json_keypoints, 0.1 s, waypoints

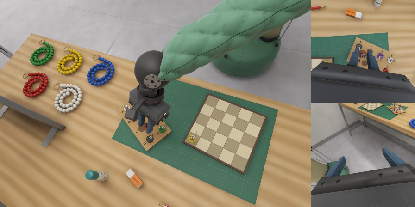R 654 -40 144, -12 85 -52, 98 20 8, 110. L 912 651 80, 40 21 -89, 47 -88 0, 24. Camera 847 858 607, 2 -45 -89, -92 34 -19
{"right": {"points": [669.2, -141.5, 205.8, 590.7, -52.6, 138.2, 717.8, -27.2, 149.3]}, "left": {"points": [864.8, 625.5, 187.6, 922.8, 631.3, 80.3, 902.0, 670.5, 80.5]}}

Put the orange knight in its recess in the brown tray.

{"right": {"points": [668.1, -141.7, 206.3, 589.8, -52.6, 138.8, 716.8, -27.3, 150.1]}, "left": {"points": [881.6, 610.8, 184.9, 939.1, 617.3, 77.7, 919.2, 654.7, 77.7]}}
